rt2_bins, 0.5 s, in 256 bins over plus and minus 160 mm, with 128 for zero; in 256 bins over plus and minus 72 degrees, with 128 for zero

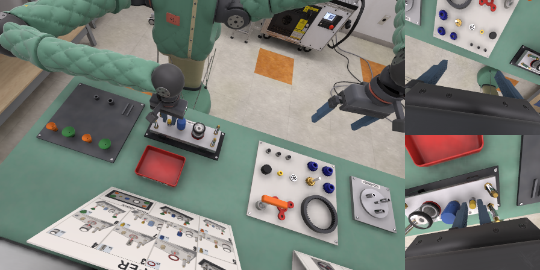R 669 52 72, 0 -1 -100, -15 -99 1, 23. L 688 532 273, 0 0 -100, 0 -100 0, 110. Base. Camera 1011 140 678, -45 6 -89, -14 98 13

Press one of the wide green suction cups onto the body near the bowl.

0 136 114 167 128 128 128 193 128 128 128 128 128 128 0 128 128 128
